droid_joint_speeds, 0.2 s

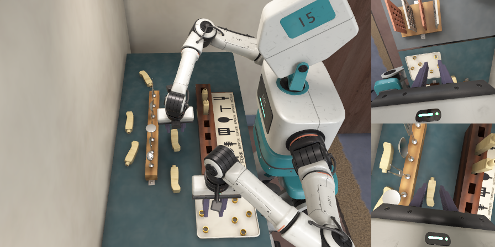R joints 111 7 -112 88 -74 92 -19, 449 -84 61, 2 -35 -93, -100 -5 0, 44. L joints 148 72 -124 119 -65 101 -46, 341 339 178, 0 0 -100, 100 0 0, 32. Torso joints 256. Base. Camera 438 804 1106, -2 -66 -75, -100 3 0

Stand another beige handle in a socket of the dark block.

[-0.08, -0.05, -0.02, -0.03, -0.10, -0.09, -0.13, 0.66, 0.00, 0.01, 0.00, 0.00, -0.01, 0.00, -0.01, 0.75, 0.001, 0.000, 0.000, 0.00]
